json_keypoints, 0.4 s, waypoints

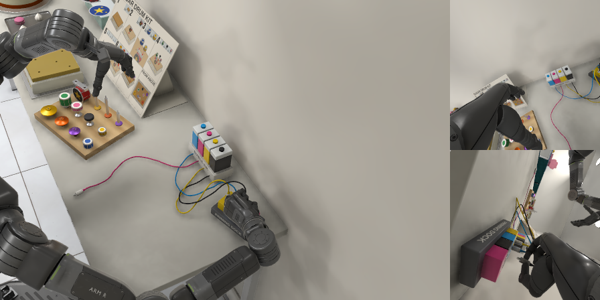R 619 -451 99, 90 30 -33, -30 95 5, 0, tips 16 36 105, 19 56 108, 7 45 62, -10 43 55, -22 42 50. L 500 -69 363, 0 0 -100, -100 0 0, 96, tips 15 12 123, 21 -106 124, 4 -106 125, -13 -107 122, -28 -104 102. Base. Camera -129 -888 1160, 57 40 -71, 64 -77 8
{"right": {"points": [511.8, -486.9, 138.1, 622.3, -460.6, 98.1, 616.3, -441.6, 99.1], "thumb": [15.9, 36.0, 105.2], "index": [18.6, 56.0, 107.9], "middle": [6.8, 45.4, 61.8], "ring": [-10.4, 43.3, 55.1], "little": [-22.1, 42.3, 50.2]}, "left": {"points": [499.9, -69.0, 482.8, 441.9, -68.9, 362.8, 557.9, -68.9, 362.8], "thumb": [15.1, 12.0, 123.1], "index": [21.1, -105.7, 124.2], "middle": [4.0, -106.2, 125.3], "ring": [-12.5, -106.9, 121.5], "little": [-28.1, -104.4, 102.2]}, "base": [0.0, 0.0, 0.000]}

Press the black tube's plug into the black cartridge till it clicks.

{"right": {"points": [511.1, -486.4, 123.0, 624.1, -459.4, 91.5, 618.1, -440.2, 92.6], "thumb": [18.5, 46.2, 100.6], "index": [20.6, 45.9, 101.5], "middle": [6.8, 45.5, 62.2], "ring": [-10.5, 43.1, 54.8], "little": [-22.2, 43.0, 49.9]}, "left": {"points": [499.9, -68.9, 482.4, 441.9, -68.9, 362.4, 557.9, -68.9, 362.4]}}
